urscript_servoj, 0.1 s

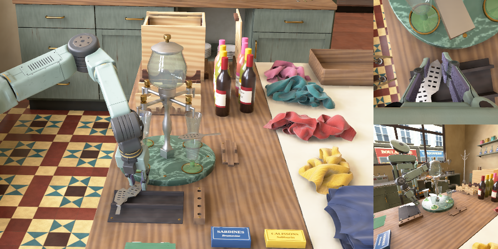R joints -41 108 103 114 90 93 -150, 684 -9 33, 7 42 -91, 98 -18 0, 28. Torso joints 619. Base. Camera 832 -1401 858, 0 91 -42, 100 1 2
servoj([-0.7084, 1.8858, 1.7902, 1.9823, 1.5782, 1.6304, -2.6256])
rq_move(197)
set_torso([0.619])
set_base([0.000, 0.000, 0.0000])

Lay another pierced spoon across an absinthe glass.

rq_move(204)
